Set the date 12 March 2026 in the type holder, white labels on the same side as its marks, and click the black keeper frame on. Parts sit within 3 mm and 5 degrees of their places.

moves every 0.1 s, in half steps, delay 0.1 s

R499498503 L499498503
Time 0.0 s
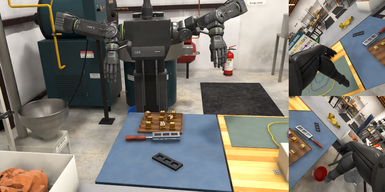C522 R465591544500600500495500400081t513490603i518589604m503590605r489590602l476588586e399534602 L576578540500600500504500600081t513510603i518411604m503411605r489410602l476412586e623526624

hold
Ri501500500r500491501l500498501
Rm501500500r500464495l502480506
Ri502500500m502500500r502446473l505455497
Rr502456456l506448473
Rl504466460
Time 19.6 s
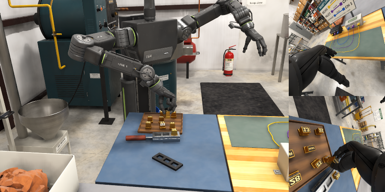C522 R522628521502594466593511536013t513525604i520551605m506551605r492535548l482535543e433554530 L633578579500600500446500584081t513510603i518411604m503411605r489410602l476412586e623526674

R487498462490420502500
R487498460490420502500
R487496460491420499500
R487498460490420497500
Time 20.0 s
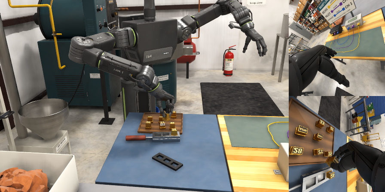C522 R520628515515592465570515570013t513525604i520551605m506551605r492535548l482535543e433556530 L633578579500600500446500584081t513510603i518411604m503411605r489410602l476412586e623527674

R486500458490420497500
R484502455490422495500
R485506450490424495500e541514484
R486516454492430495500e545514484
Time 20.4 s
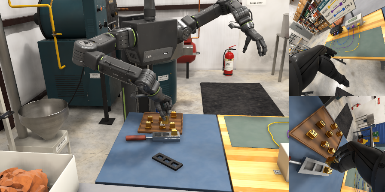C522 R519628508530591470535518592013t513525604i520551605m506551605r492535548l482535543e436559529 L633578579500600500446500584081t513510603i518411604m503411605r489410602l476412586e623527674

R487526460492440497500e547514484
R492526473495460498500
R495522487496478500500
hold
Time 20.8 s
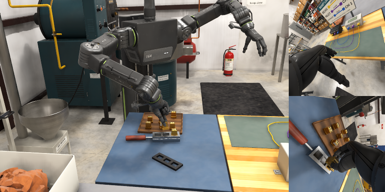C522 R517632502540589478506521598013t513525604i520551605m506551605r492535548l482535543e443562526 L633578579500600500446500584081t513510603i518411604m503411605r489410602l476412586e623527674

hold
hold
hold
R501508502
R501518502499498503500
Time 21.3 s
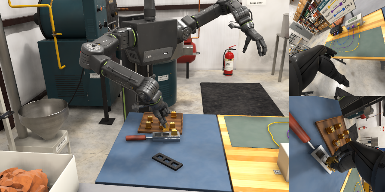C522 R517633502541589478504522597013t513525604i520551605m506551605r492535548l482535543e444562526 L633578579500600500446500584081t513510603i518411604m503411605r489410602l476412586e623527674

R501522502
R499520503
hold
R495504504
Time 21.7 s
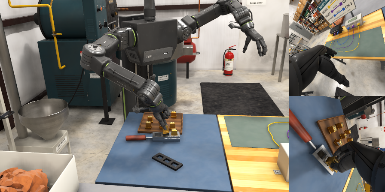C522 R517636502540589478503522597013t513525604i520551605m506551605r492535548l482535543e445564526 L633578579500600500446500584081t513510603i518411604m503411605r489410602l476412586e623527674

R495500504
R495498504503500503500
R500500500515500511500
R504500494525500520500
